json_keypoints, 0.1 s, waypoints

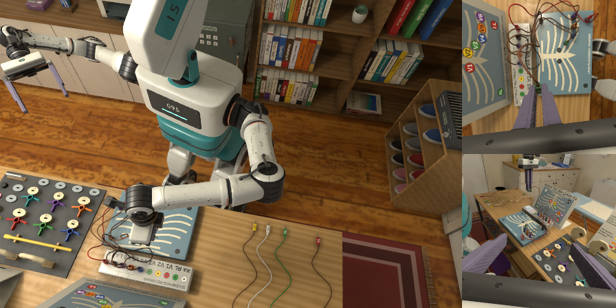R 309 -431 352, 42 79 -44, 88 -47 0, 128. L 501 135 255, 4 -10 -99, -92 -40 0, 11. Base. Camera 639 459 1145, -48 -24 -84, -47 88 2
{"right": {"points": [259.0, -526.5, 405.2, 244.1, -396.6, 352.5, 374.8, -466.0, 352.2]}, "left": {"points": [496.2, 146.5, 374.7, 487.0, 128.5, 255.4, 515.3, 140.7, 255.4]}, "base": [0.0, 0.0, 0.000]}

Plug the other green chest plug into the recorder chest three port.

{"right": {"points": [259.0, -526.1, 405.5, 244.1, -396.2, 352.8, 374.8, -465.6, 352.5]}, "left": {"points": [506.2, 118.1, 379.4, 509.9, 86.6, 263.2, 528.1, 94.8, 263.3]}, "base": [-0.3, 0.0, 0.000]}
